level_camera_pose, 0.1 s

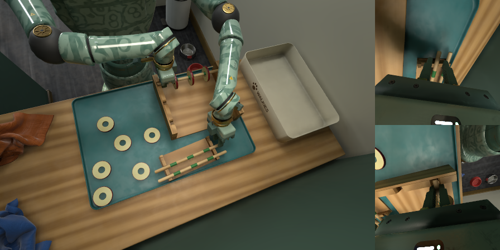R -19 637 404, 0 100 0, -34 0 94, 10. L 201 668 182, 15 93 -35, 37 -38 -85, 26. Base. Camera 1527, 11 93 34, 99 -12 0
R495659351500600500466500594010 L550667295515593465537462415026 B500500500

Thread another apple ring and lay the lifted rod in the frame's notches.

R495661351500600500466500594000
